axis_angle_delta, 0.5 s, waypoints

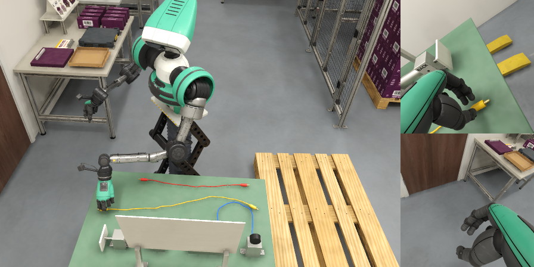R 381 -294 137, 31 9 -95, -7 -99 -12, 27, tips 15 26 125, 24 68 126, 6 68 125, -10 40 66, -21 39 60. L 532 230 43, 0 -8 -100, -49 -87 6, 12, tips 15 -33 125, 24 -61 126, 6 -60 125, -10 -40 65, -21 -39 59. Base. Camera 769 1290 1380, -45 -61 -66, -82 57 3

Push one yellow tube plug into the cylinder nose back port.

right position: 0.0 0.0 0.0; gripper: 2.7; thumb: 0.0 0.0 0.0; middle: 0.0 0.0 0.0; ring: 0.0 0.0 0.0; little: 0.0 0.0 0.0
left position: -1.9 0.1 1.7; rotation: 0.16 -0.99 -0.02 15.3; gripper: 2.7; thumb: 0.0 0.7 0.0; index: 0.0 -0.7 0.0; middle: 0.0 -0.7 0.0; ring: 0.0 0.0 0.1; little: 0.0 0.0 0.1
base: 0.0 0.0 0.0
